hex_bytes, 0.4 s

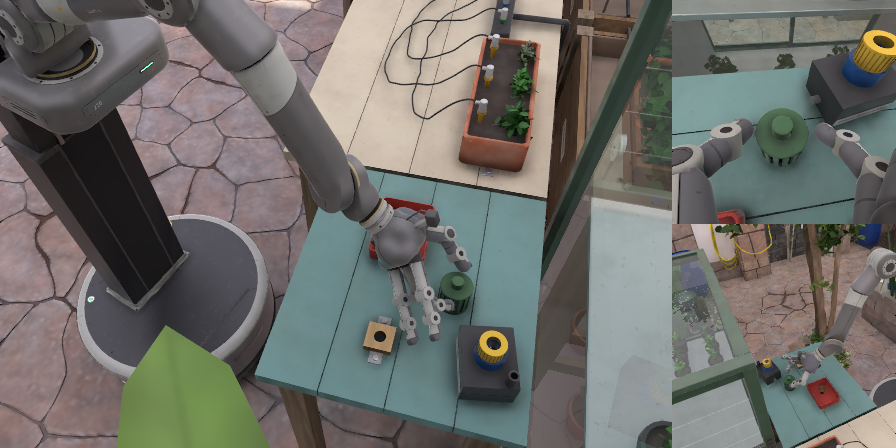R 170 881 523, 71 61 -35, -44 0 -90, 66, tips 0 -46 176, 30 124 157, 0 44 178, -30 124 157. Camera 947, -4 80 60, 100 5 0

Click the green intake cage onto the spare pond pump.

7B07FE8728008008008E7800800800800800800800800800800800800
